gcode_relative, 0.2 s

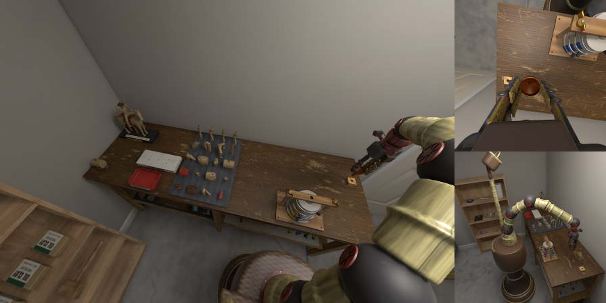R 622 -302 1091, 2 -1 -100, -22 97 -1, 45. Base. Head 16 52. Camera 51 208 1767, 59 17 -79, 27 -96 0

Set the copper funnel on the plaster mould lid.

G91 G1 X-34.2 Y40.1 Z1.1 A0.0 B0.0 C0.0 S34.3
